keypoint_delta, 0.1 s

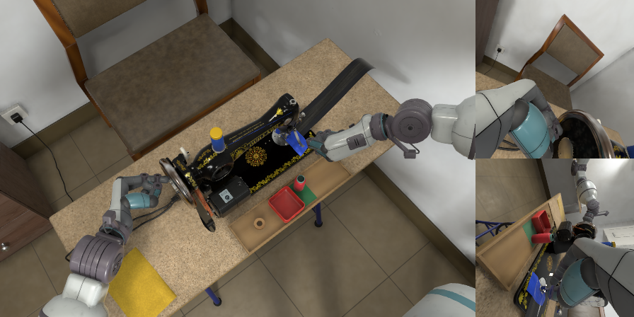R 181 948 478, -42 71 56, -82 -3 -57, 0, tips 21 46 153, 25 70 155, 9 55 92. L -217 910 351, 76 38 53, 64 -30 -71, 0, tips 30 -54 100, 28 -48 148, 8 -54 93. Base. Camera 1800, -3 91 41, 100 3 0

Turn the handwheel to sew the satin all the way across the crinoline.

R501500501503500502496500497t500500500i500500500m500500500 L534524466501501500501501500t500500500i499494503m500500500 B500500500
